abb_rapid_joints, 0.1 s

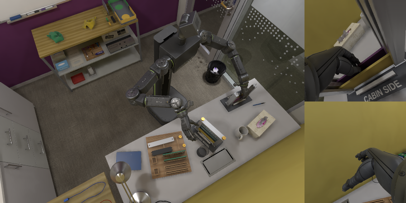R joints 90 85 -72 119 38 -60 118, 562 -402 1296, 80 28 -53, 47 -84 26, 81, tips 13 -10 103, 18 89 104, 3 90 105, -11 90 102, -24 88 86. L joints 48 49 -66 74 58 -37 14, 600 306 849, 0 0 -100, -97 25 0, 1, tips 13 -32 105, 21 -45 106, 6 -46 105, -8 -36 47, -17 -33 45. Torso joints 801. Base. Camera 609 -768 2291, -33 28 -90, 68 74 -2
T_ROB_R: MoveAbsJ [90.3,85.1,-71.8,119.1,37.7,-60.3,117.8], vmax, fine, tool0;
T_ROB_R: g_MoveTo 80.6;
T_ROB_R: Set_thumb [12.5,-10.4,103.3];
T_ROB_R: Set_index [17.7,89.0,104.3];
T_ROB_R: Set_middle [3.3,89.6,105.3];
T_ROB_R: Set_ring [-10.5,89.9,102.2];
T_ROB_R: Set_little [-23.6,87.9,85.7];
T_ROB_L: MoveAbsJ [47.8,49.0,-66.5,74.1,58.1,-37.1,13.7], vmax, fine, tool0;
T_ROB_L: g_MoveTo 1.1;
T_ROB_L: Set_thumb [13.3,-32.0,104.7];
T_ROB_L: Set_index [21.0,-45.3,105.8];
T_ROB_L: Set_middle [6.2,-46.1,104.7];
T_ROB_L: Set_ring [-8.0,-35.7,47.1];
T_ROB_L: Set_little [-17.2,-32.6,44.9];
Set_torso [800.7];
Set_base [0.0,0.0,0.0];

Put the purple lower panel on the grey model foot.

T_ROB_L: MoveAbsJ [47.4,48.6,-66.6,73.3,58.0,-36.5,13.4], vmax, fine, tool0;
T_ROB_L: g_MoveTo 0.0;
T_ROB_L: Set_thumb [15.1,-47.2,99.6];
T_ROB_L: Set_index [18.0,-36.8,102.7];
T_ROB_L: Set_middle [5.2,-39.3,101.1];
T_ROB_L: Set_ring [-8.2,-34.9,47.5];
T_ROB_L: Set_little [-17.2,-33.4,44.8];
Set_base [0.0,-0.2,0.0];
